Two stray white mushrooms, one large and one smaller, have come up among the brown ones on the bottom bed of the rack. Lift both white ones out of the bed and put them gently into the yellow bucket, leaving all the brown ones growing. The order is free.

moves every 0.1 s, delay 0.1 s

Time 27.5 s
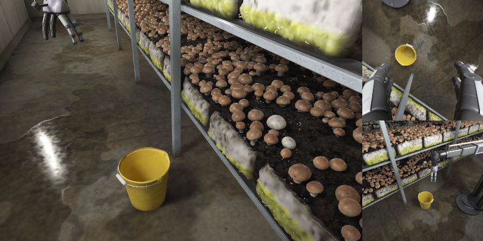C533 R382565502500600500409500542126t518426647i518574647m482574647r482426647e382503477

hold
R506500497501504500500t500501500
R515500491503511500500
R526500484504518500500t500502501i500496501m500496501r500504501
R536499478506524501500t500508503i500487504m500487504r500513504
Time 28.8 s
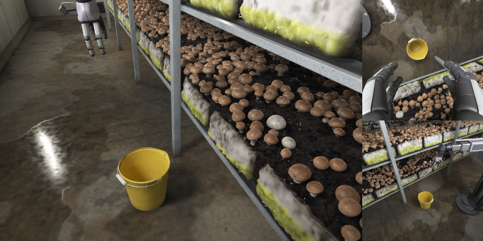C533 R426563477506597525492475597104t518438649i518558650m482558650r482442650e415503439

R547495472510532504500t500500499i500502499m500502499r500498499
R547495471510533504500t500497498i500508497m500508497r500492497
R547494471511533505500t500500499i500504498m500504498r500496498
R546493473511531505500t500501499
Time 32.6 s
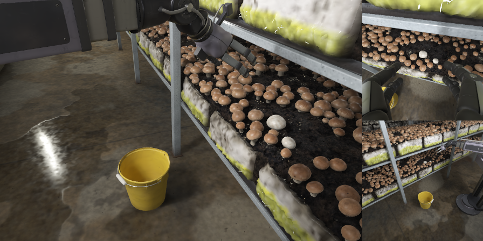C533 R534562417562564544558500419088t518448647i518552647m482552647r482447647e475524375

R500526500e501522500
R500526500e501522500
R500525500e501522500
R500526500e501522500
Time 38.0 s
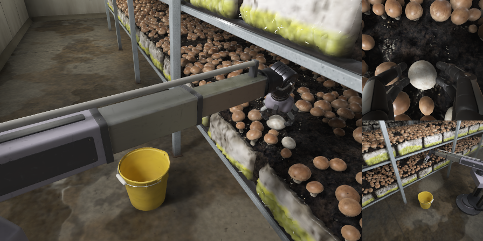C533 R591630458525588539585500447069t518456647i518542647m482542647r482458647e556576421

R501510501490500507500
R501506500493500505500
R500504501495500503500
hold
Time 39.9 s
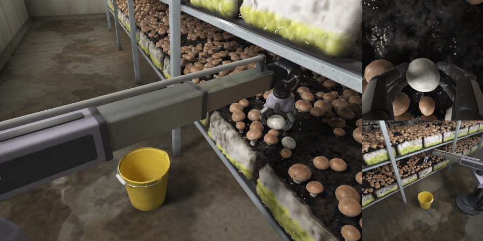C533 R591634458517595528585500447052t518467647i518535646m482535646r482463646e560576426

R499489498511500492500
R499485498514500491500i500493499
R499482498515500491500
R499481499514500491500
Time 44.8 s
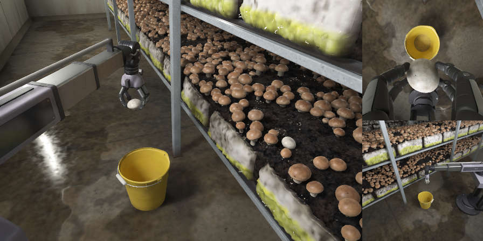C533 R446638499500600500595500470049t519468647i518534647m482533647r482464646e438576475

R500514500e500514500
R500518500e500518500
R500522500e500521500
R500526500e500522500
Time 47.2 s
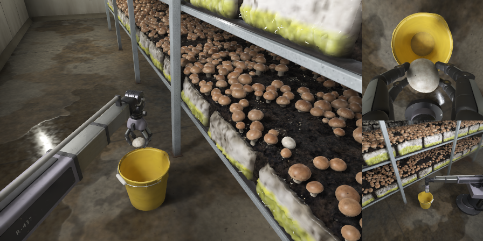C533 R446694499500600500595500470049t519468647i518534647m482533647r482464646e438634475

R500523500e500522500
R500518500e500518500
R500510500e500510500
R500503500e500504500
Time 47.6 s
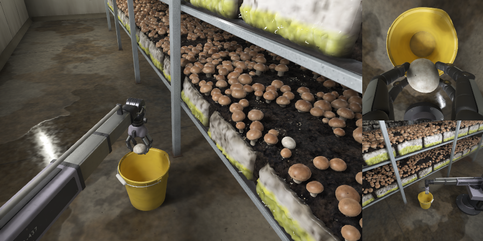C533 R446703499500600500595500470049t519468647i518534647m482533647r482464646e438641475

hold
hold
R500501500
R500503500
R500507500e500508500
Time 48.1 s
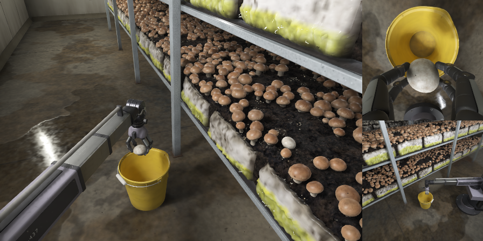C533 R446704499500600500595500470049t519468647i518534647m482533647r482464646e438642475

R500512500e500512500
R500517500e500517500
R500521500e500520500
R500524500e500522500
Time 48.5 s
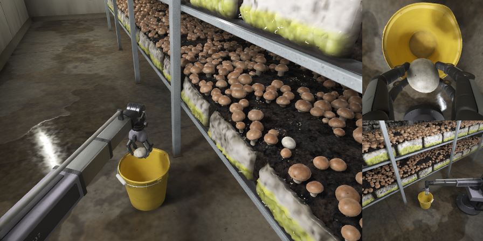C533 R446710499500600500595500470049t519468647i518534647m482533647r482464646e438649475

R500528500e500523500
R500528500e500522500
R500528500e500522500
R500530500e500523500
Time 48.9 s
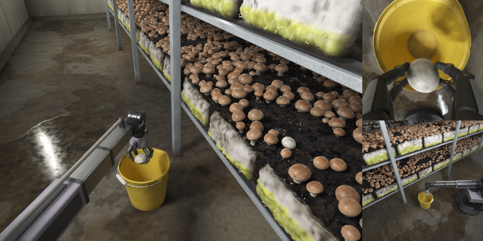C533 R446719499500600500595500470049t519468647i518534647m482533647r482464646e438656475

R500528500e500522500
R500529500e500522500
R500529500e500523500
R500528500e500522500
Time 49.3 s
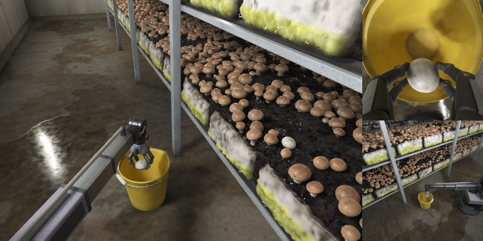C533 R446730499500600500595500470049t519468647i518534647m482533647r482464646e438669475

R500529500e500523500
R500528500e500522500
R500528500e500522500
R500528500e500522500
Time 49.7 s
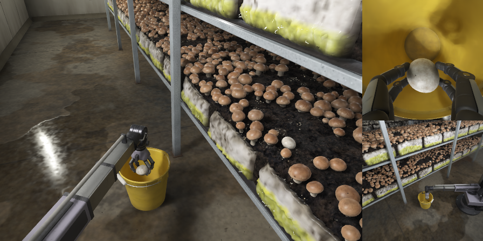C533 R446739499500600500595500470049t519468647i518534647m482533647r482464646e438676475

R500529500e500522500
R500528500e500522500
R500528500e500522500
R500529500e500523500
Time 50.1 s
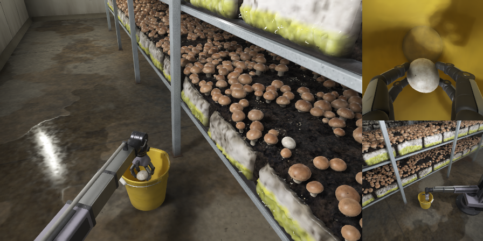C533 R446749499500600500595500470049t519468647i518534647m482533647r482464646e438686475

R500528500e500522500
R500529500e500523500
R500529500e500522500
R499529500e500522500
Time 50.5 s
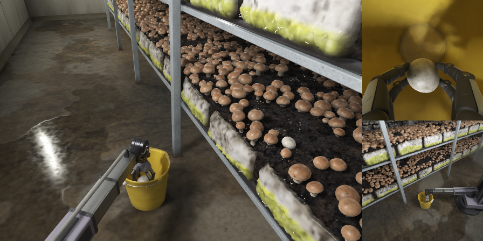C533 R446760499500600500595500470049t519468647i518534647m482533647r482464646e438699475

R499529500e500523500
R500526500e500523500
R500522500e500522500
R500516500e500516500
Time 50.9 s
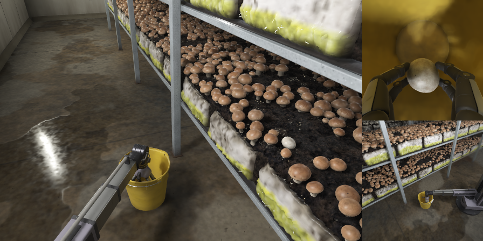C533 R446769499500600500595500470049t519468647i518534647m482533647r482464646e438706475

R500509500e500510500
R500503500e500503500
hold
hold
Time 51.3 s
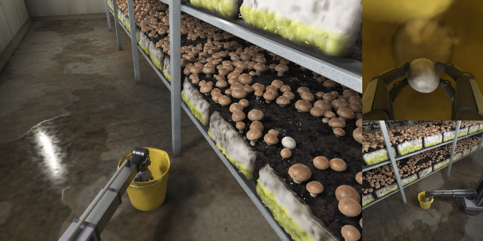C533 R446773499500600500595500470049t519468647i518534647m482533647r482464646e438711475

Rt500502499i500497499m500497499r500505499
Rt500501500i500499500m500499500r500501500
Rt500499500i500501500m500501500r500499500
Rt500498500i500501500m500501500r500498500
Rt500498500i500502500m500502500r500498500
Rt500497500i500503500m500503500r500497500
Rt500493500i500506500m500506500r500494500
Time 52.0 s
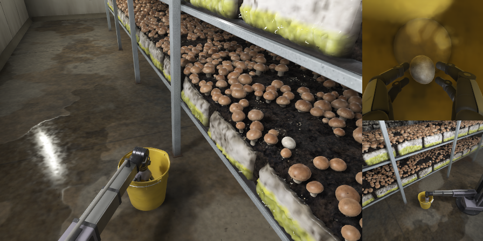C533 R445772499500600500595500470054t519466647i518536647m482535647r482461646e438711475

Rr500497500
Rr500499500
Rr500501500
hold
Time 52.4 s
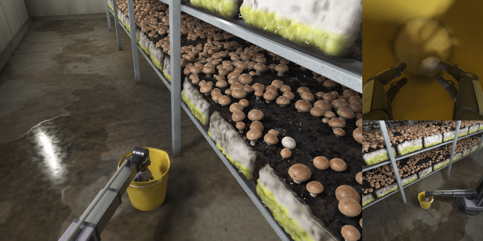C533 R446773499500600500595500470065t519459646i518541647m482541647r482458647e438711475

hold
hold
R500497500e500497500
R500492500e500492500
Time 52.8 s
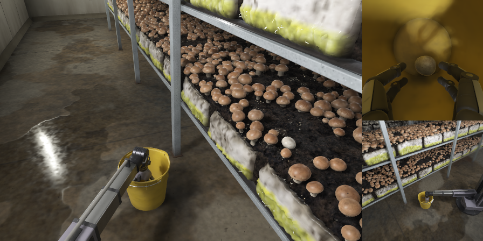C533 R446772499500600500595500470066t519459646i518541647m482541647r482458647e438711475

R500487500e500487500
R500483500e500483500
R500479500e500480500
R500475500e500478500
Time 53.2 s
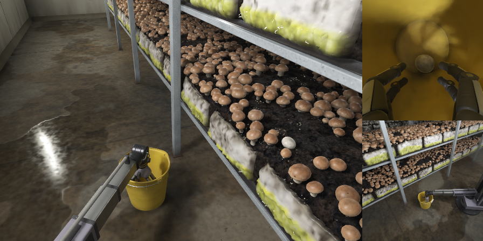C533 R446765499500600500595500470066t519459646i518541647m482541647r482458647e438704475

R500471500e500477500
R500471500e500478500
R500470500e500478500
R500471500e500478500
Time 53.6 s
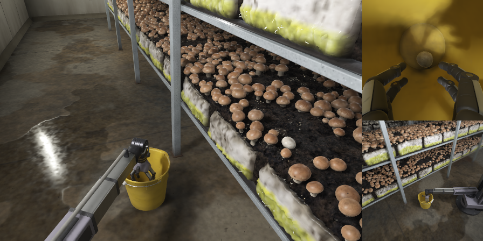C533 R446756499500600500595500470066t519459646i518541647m482541647r482458647e438696475

R500471500e500478500
R500470500e500478500
R500471500e500478500
R500471500e500478500
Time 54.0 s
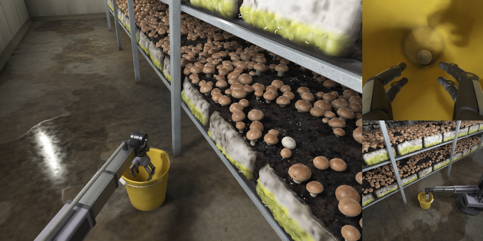C533 R446745499500600500595500470066t519459646i518541647m482541647r482458647e438684475

R500471500e500478500
R500471500e500478500
R500470500e500477500
R500471500e500478500
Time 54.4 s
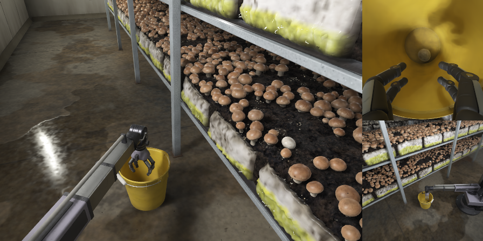C533 R446735499500600500595500470066t519459646i518541647m482541647r482458647e438674475

R500471501e500478500
R500470501e500478500
R500471500e500478499
R500471499e500478499
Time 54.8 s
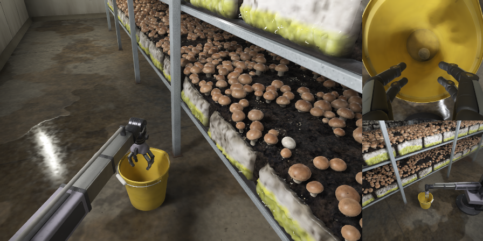C533 R446725499500600500595500470066t519459646i518541647m482541647r482458647e438664475

R500471500e500478499
R500472500e500478500
R500471500e500478500
R500471500e500478499
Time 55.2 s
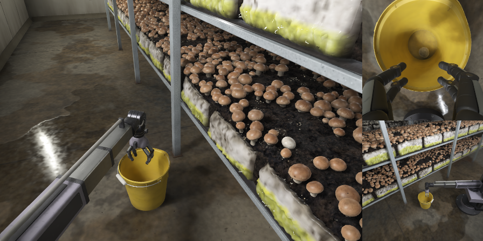C533 R446715499500600500595500470066t519459646i518541647m482541647r482458647e438654475

R500471500e500477500
R500474500e500478500
R500478500e500478500
R500484500e500484500
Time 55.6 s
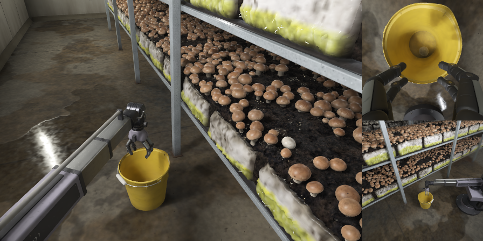C533 R446706499500600500595500470066t519459646i518541647m482541647r482458647e438646475

R500491500e500491500
hold
hold
hold
R500499500
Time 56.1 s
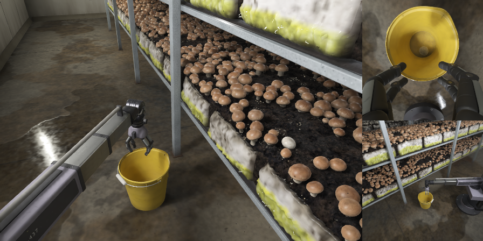C533 R446703499500600500595500470066t519459646i518541647m482541647r482458647e438642475

R500496500e500496500
R500491500e500491500
R500486500e500486500
R500481500e500481500
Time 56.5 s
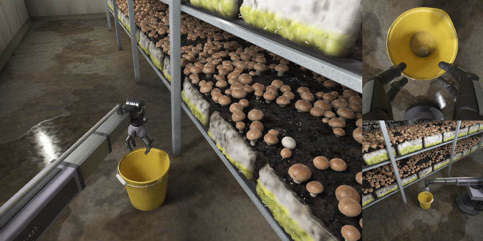C533 R446700499500600500595500470066t519459646i518541647m482541647r482458647e438638475

R500477500e500479500
R500473500e500477500
R500471500e500478500
R500472500e500478500
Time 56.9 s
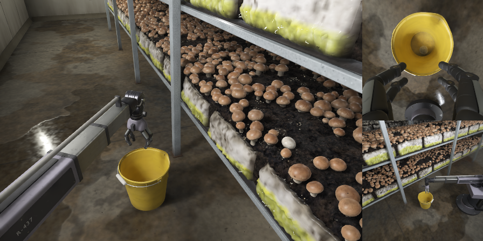C533 R446691499500600500595500470066t519459646i518541647m482541647r482458647e438631475

R500471500e500478500
R500471500e500478500
R500470500e500478500
R500471500e500478500
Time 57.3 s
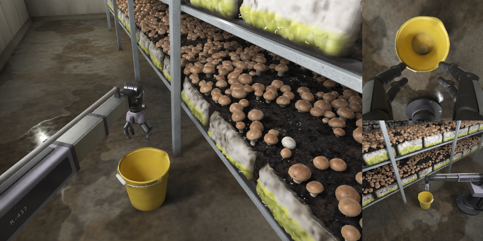C533 R446681499500600500595500470066t519459646i518541647m482541647r482458647e438621475

R500470500e500477500
R500471500e500478500
R500471500e500478500
R500471500e500477500
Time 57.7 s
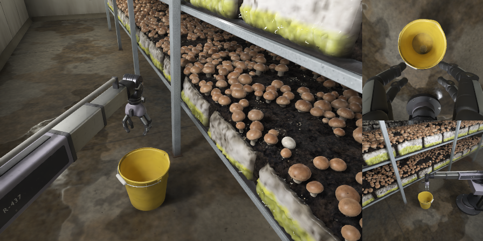C533 R446670499500600500595500470066t519459646i518541647m482541647r482458647e438608475

R500471500e500478500
R500470500e500478500
R500471500e500478500
R500471500e500478500
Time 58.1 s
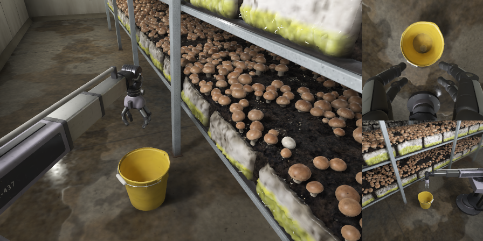C533 R446661499500600500595500470066t519459646i518541647m482541647r482458647e438601475

R500471500e500478500
R500470500e500477500
R500472500e500478500
R500471500e500478500
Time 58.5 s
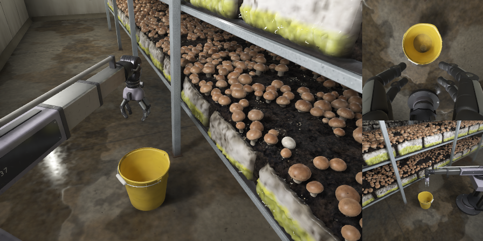C533 R446650499500600500595500470066t519459646i518541647m482541647r482458647e438588475

R500472500e500477500
R500475500e500478500
R500480500e500480500
R500488500e500488500
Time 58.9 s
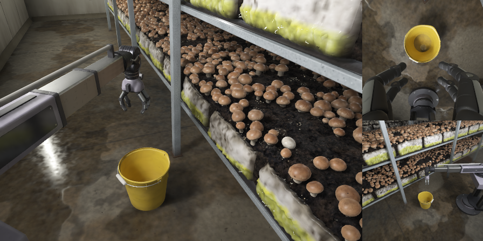C533 R446641499500600500595500470066t519459646i518541647m482541647r482458647e438581475

R500495500e500495500
hold
hold
R508501496502503499500
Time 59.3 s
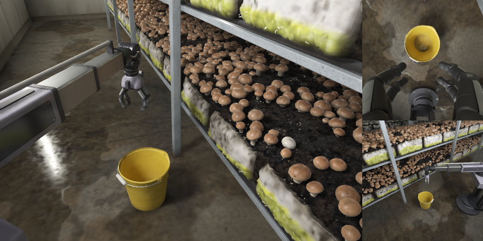C533 R446639499500600500595500470066t519459646i518541647m482541647r482458647e438578475

R517500490504506498500r500501500
R526499483506509498500
R533499480508512497500t500501500i500499500m500499500
R539498477509514495500
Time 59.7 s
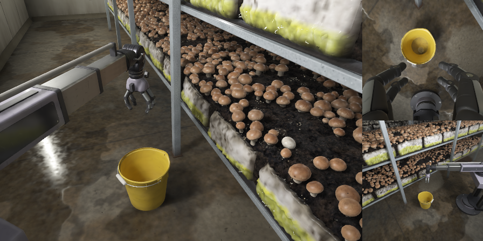C533 R456639493504600508591500458066t519459646i518541647m482541647r482459647e445578464

R540497476509514494500r500501500
R541496475509515494500
R541495475509515494500t500501500i500499500m500499500
R541494476508515493500r500501500
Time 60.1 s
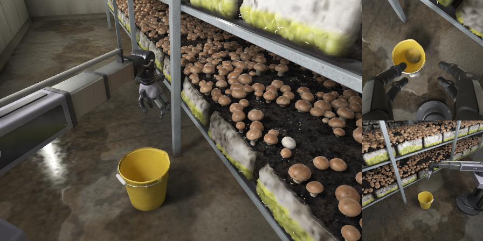C533 R474637483515597520579500439064t519460647i518540647m482540647r482460647e454578448

R541493476508515492500
R541492476508515492500
R542491475507515491500t500501500i500499500m500499500r500501500
R541491476506515491500
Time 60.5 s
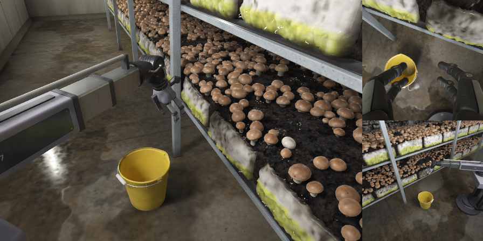C533 R490635474528592525566500425063t519461647i518540647m482540647r482460647e459578438

R540490477506515491500i500499500m500499500r500501500
R541489476505515490500
R540488476504515490500t500501500i500499500m500499500r500501500
R541487477504515490500
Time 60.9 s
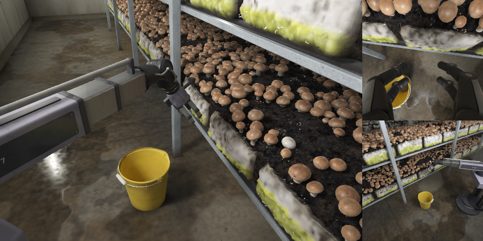C533 R511629463548584524545500411061t519461647i518539647m482539647r482461647e467578427

R541487477504515490500i500499500m500499500r500501500
R540487477504515489500
R540486478503515489500
R541487479502515491500
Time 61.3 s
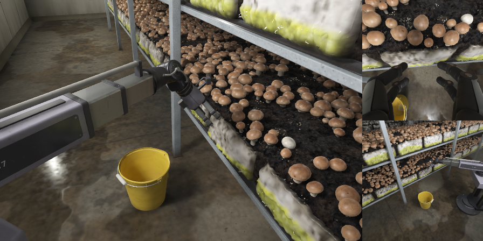C533 R529624453565574516524500403060t519462647i518538647m482538647r482461647e474578423

R542488479501515492500t500501500i500499500m500499500r500501500
R543491480500515494500
R543494482500515496500
R545496483500515497500
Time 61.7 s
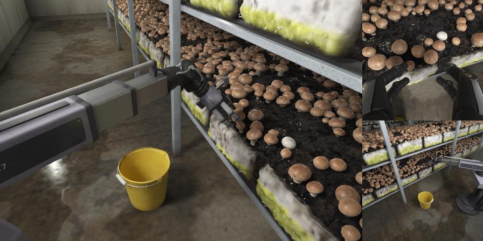C533 R546620445573569503504500400059t519463647i518538647m482538647r482462647e483578424

R546498483499516498500
R546498484499516499500
R546498484500516499500
R545498483500515499500
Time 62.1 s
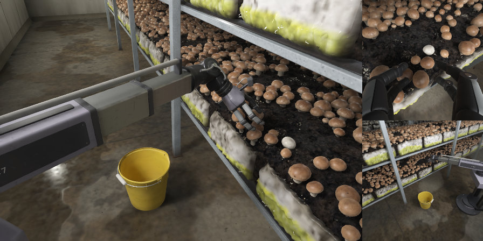C533 R568619436573567484478500402059t519463647i518538647m482537647r482462647e506578429

R544499484499515499500
R543499484499515499500
R539499486500513499500
R529498489500510499500
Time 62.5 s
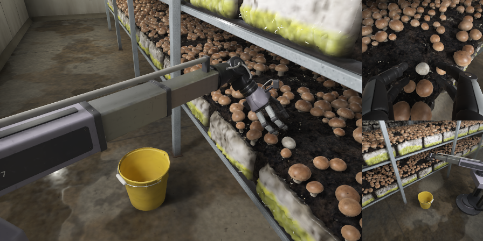C533 R585618430569566470460500408059t519463647i518538647m482537647r482462647e521578432

R519499493499507499500
R510499496
R504500499500501500500
R501500500
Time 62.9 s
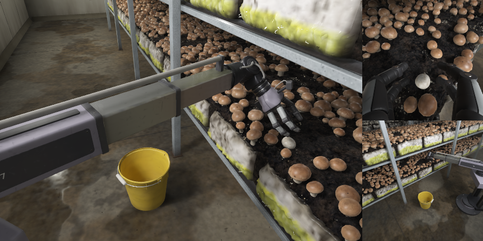C533 R592618427566566464452500412059t519463647i518538647m482537647r482462647e532578433

hold
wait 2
R500505500502500503500t500502500i500497500m500497500r500503500
R501511500504500506500t500505499i500492499m500492499r500508499
R502516500505500510500t500504500i500495500m500496500r500505500
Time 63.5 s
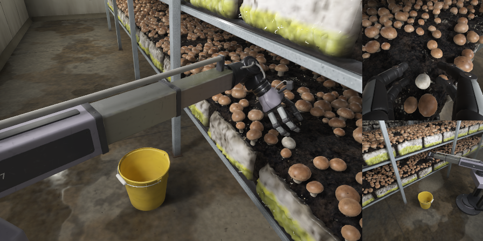C533 R592620427564568465452500412056t519464647i518536647m482536647r482464647e534578432

R502519500507500512500t500503500i500496500m500496500r500504500
R502521499508500514500i500499500m500499500r500501500
R501520498508500514500t500502500i500496500m500496500r500504500
R501518499508500514500t500501500i500501500m500501500r500500501
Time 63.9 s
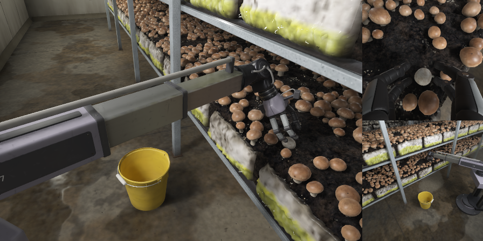C533 R592627427552580471452500412048t519468646i518532647m482531646r482468646e540578430

R501516499508500514500i500501500m500501500r500499500
R501512500506500512500
R501509499505500510500
R501506499504500507500
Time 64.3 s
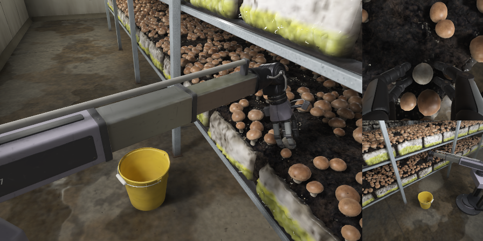C533 R592634427536591480452500412047t519469646i518531646m482531646r482469647e550578425

R500504500503500505500
hold
hold
hold
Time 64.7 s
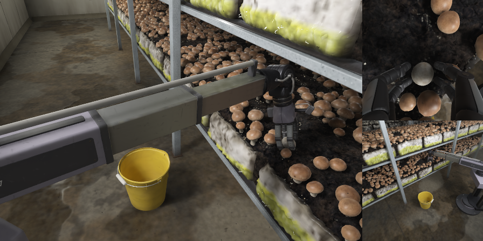C533 R592636427528595485452500412047t519469646i518532646m482532646r482468646e554578423

Rt500505500i500495500m500495500r500505500
hold
Rt500505500i500495500
Rt500504500i500495500m500495500r500505500
Rt500504500i500495500
